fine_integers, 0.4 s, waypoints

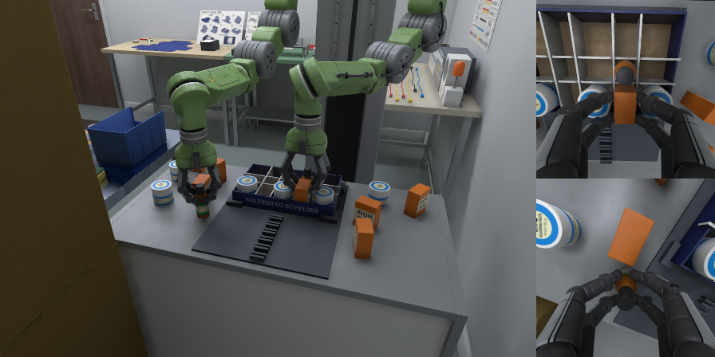R 577 -266 52, 0 0 -100, -50 87 0, 8, tips 19 -11 146, 18 13 145, -18 11 145, -18 -11 145. L 483 -33 75, -1 -1 -100, 0 100 -1, 27, tips 18 20 146, 18 -22 146, -18 -22 146, -18 20 146. Base. Camera 1230 110 522, -83 -26 -50, -30 96 -1
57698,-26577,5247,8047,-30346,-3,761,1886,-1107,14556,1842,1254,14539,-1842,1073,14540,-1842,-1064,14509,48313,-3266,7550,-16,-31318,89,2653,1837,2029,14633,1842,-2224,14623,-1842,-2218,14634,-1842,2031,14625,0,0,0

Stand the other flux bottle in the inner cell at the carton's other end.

57724,-26555,9576,8214,-30330,-14,0,1797,-645,14345,1842,654,14288,-1842,573,14289,-1842,-622,14316,48277,-3251,7459,-5,-31367,-15,3198,1837,2357,14649,1842,-2514,14650,-1842,-2509,14662,-1842,2363,14653,-9,-40,1
